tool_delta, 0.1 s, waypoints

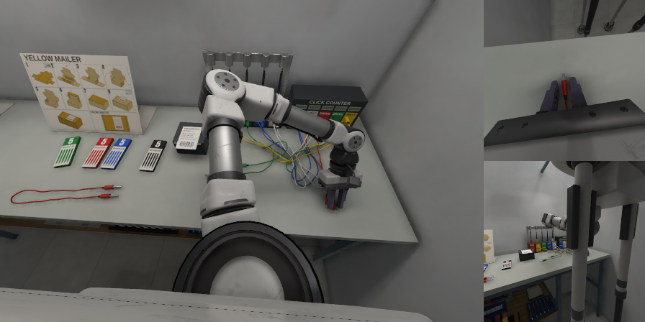R 304 565 235, 5 86 -51, -99 0 -10, 22. Base. Head 4 54. Camera 585, 0 81 59, 100 0 0

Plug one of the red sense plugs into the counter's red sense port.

R497500501500499500478 B500500500 E499500
